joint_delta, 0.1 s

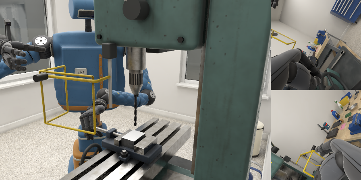R joints 48 53 -23 119 -120 47 -73, 563 -195 1273, 33 94 -12, 93 -34 -14, 96, tips 17 -13 122, 29 106 124, 6 107 125, -18 107 121. L joints 33 14 -56 104 -13 -55 23, 543 -18 939, 60 4 -80, -63 63 -45, 0, tips 16 -42 122, 24 -49 124, 6 -45 63, -14 -43 56. Torso joints 412. Camera 1379 -16 1356, -94 20 -26, 21 98 1

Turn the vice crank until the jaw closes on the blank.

R499500500498501499499500 L506528514579537443478500t505485494i498517491m500500500r500500500
